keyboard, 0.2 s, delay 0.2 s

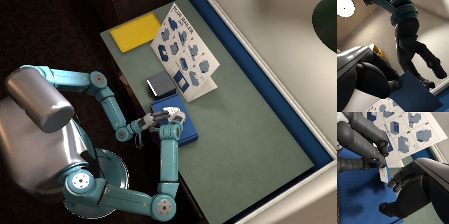R 60 1272 467, 8 100 1, 40 -4 92, 36, tips 15 21 125, 21 72 125, 4 72 125. L 6 1246 504, 90 21 39, -19 98 -8, 0, tips 16 -42 122, 21 -50 125, 6 -52 125. Base. Camera 1407, 1 92 39, 100 -1 0

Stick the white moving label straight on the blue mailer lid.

R> d12 w6 q9 L> a8 f20 s3 k1 j2
